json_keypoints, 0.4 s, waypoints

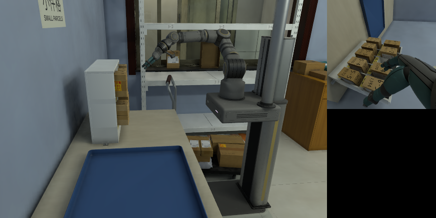R 523 -98 303, 69 -20 -69, 27 96 -1, 80, tips 12 -7 104, 18 85 105, 4 85 106. Base. Camera 584 1210 527, -11 -93 -34, -99 12 1
{"arm": {"points": [439.7, -74.7, 386.1, 509.8, -146.4, 303.4, 536.5, -50.4, 302.8], "thumb": [12.2, -6.8, 104.3], "index": [17.8, 85.4, 105.5], "middle": [3.7, 85.5, 105.6]}, "base": [0.0, 0.0, 0.000]}

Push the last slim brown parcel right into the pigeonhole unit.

{"done": true}
